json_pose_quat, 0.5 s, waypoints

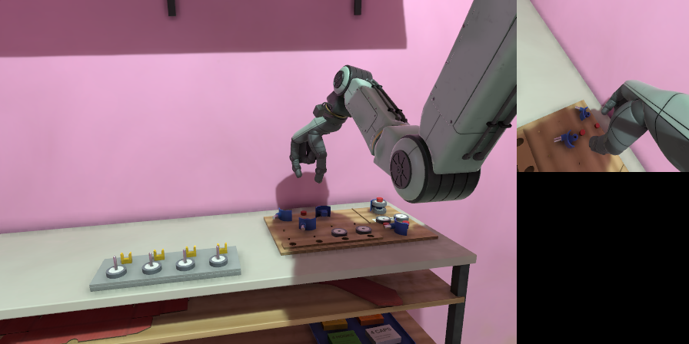R 172 -631 154, 1 1 -100, 51 -86 0, 34, tips 20 18 149, 20 91 150, 8 52 89, -13 48 79. Base. Camera 385 254 378, -9 -97 -23, -99 10 -4
{"arm": {"position": [0.172, -0.631, 0.154], "rotation": [0.003, -0.964, -0.265, -0.007], "gripper": 0.034, "thumb": [0.020, 0.018, 0.149], "index": [0.020, 0.091, 0.150], "middle": [0.008, 0.052, 0.089], "ring": [-0.013, 0.048, 0.079]}, "base": [0.000, 0.000, 0.000]}

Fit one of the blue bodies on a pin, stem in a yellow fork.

{"arm": {"position": [0.121, -0.671, 0.080], "rotation": [-0.001, -0.978, -0.207, 0.000], "gripper": 0.011, "thumb": [0.020, 0.031, 0.147], "index": [0.021, 0.080, 0.149], "middle": [0.008, 0.052, 0.088]}}
